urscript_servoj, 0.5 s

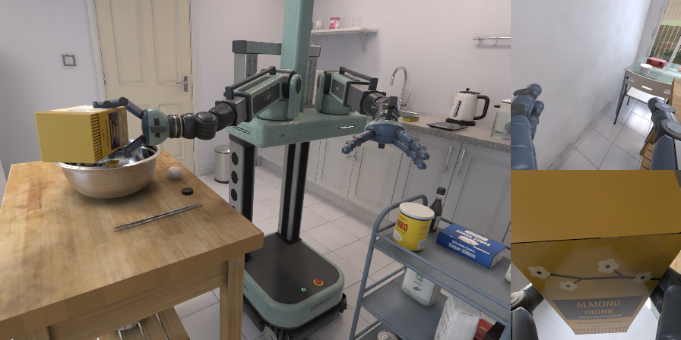R joints 62 79 40 72 37 115, 233 -813 217, -12 -99 3, 8 -4 -100, 88, tips 0 -52 145, 12 53 146, -12 53 146. L joints -35 87 133 61 -22 26, 642 -339 208, 56 -79 -23, -81 -58 0, 126, tips 0 75 146, 12 -74 146, -12 -74 147. Torso joints 684. Camera 985 -902 386, -77 53 -36, 56 83 5
servoj([1.0813, 1.3862, 0.040, 1.2571, 0.6460, 2.0140]) # right
rq_move(78) # right
set_thumb([0.000, -0.052, 0.145]) # right
set_index([0.012, 0.053, 0.146]) # right
set_middle([-0.012, 0.053, 0.146]) # right
servoj([-0.6043, 1.5184, 0.133, 1.0687, -0.3878, 0.4520]) # left
rq_move(0) # left
set_thumb([0.000, 0.075, 0.146]) # left
set_index([0.012, -0.074, 0.146]) # left
set_middle([-0.012, -0.074, 0.147]) # left
set_torso([0.684])

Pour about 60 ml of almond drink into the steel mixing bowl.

servoj([1.0827, 1.3816, 0.039, 1.2273, 0.6535, 2.0747]) # right
rq_move(108) # right
set_thumb([0.000, -0.015, 0.140]) # right
set_index([0.012, 0.020, 0.142]) # right
set_middle([-0.012, 0.020, 0.143]) # right
servoj([-0.6039, 1.5181, 0.132, 1.0702, -0.3879, 0.4506]) # left
set_thumb([0.000, 0.075, 0.145]) # left
set_index([0.012, -0.074, 0.147]) # left
